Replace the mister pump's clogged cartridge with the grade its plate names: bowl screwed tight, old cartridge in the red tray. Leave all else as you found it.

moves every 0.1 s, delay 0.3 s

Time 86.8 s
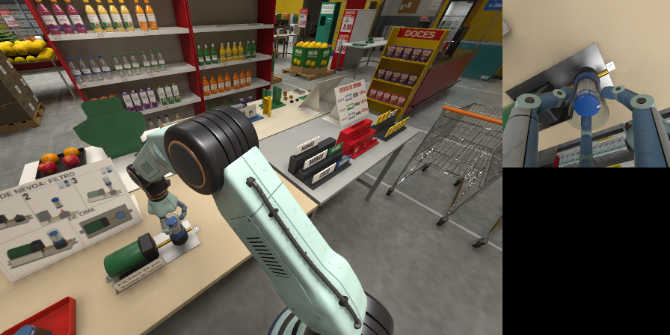C541 R429645347500600500594500465052t500467646i530518646m471517646e489534306

R500499500500451500500
R500499500500447500500
R500499500500447500500
R500500500500446500500
R500500500500445500500t500500501
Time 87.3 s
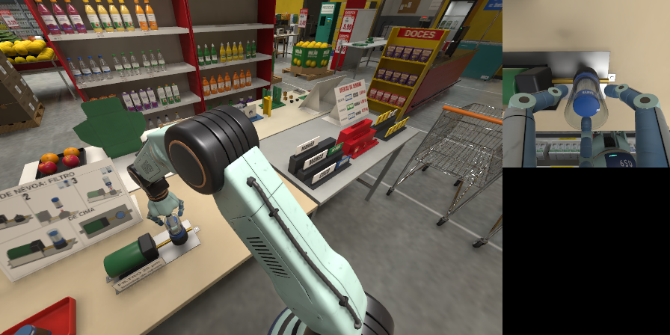C541 R430645348500600500600500510063t500461646i534520646m466520646e489534306

R500500500500446500500
R500500500500446500500
R500500500500447500500
R500500500500446500500
R500500500500446499500
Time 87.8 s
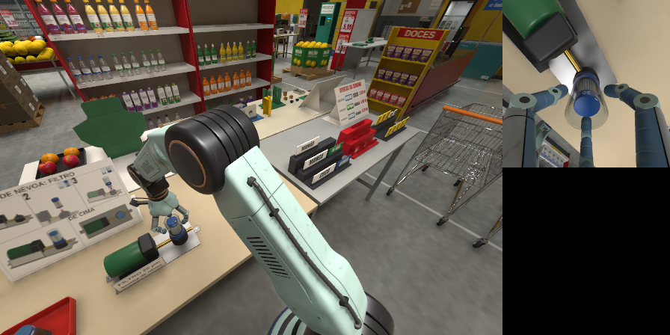C541 R430645347500600500535500594063t500460647i534520646m466520646e489533306

R500500500500446499500
R500500500500446500500
R500500500500445500500
R500500500500446500500
R500500500500446500500
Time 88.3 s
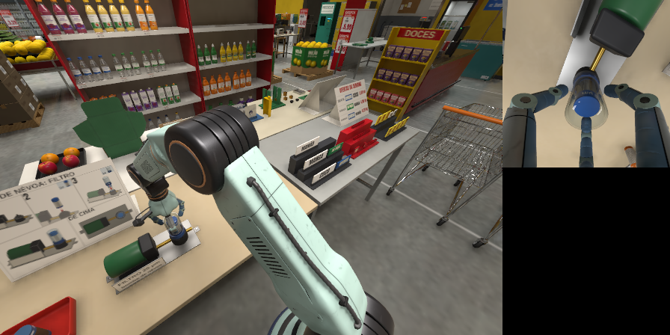C541 R430645347500600500439501580063t500461647i534520646m466520646e489534306

R500500501500446500500
R500500500501447500500
R500500500501446500500
R500500500500448499500
R500500500500456499500
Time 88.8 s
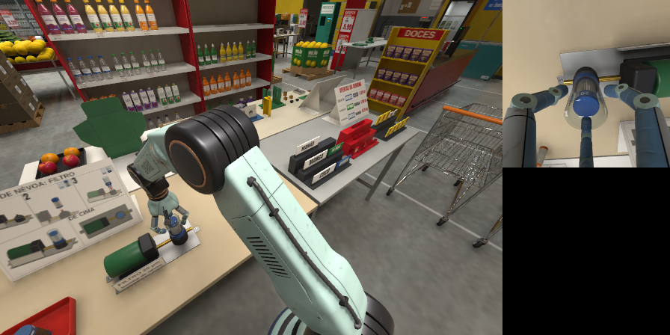C541 R430645348500600500401500489063t500461647i534520646m466520646e489534306

R500500500500468500500
R500500500500482500500
hold
R500500500500499500500
hold
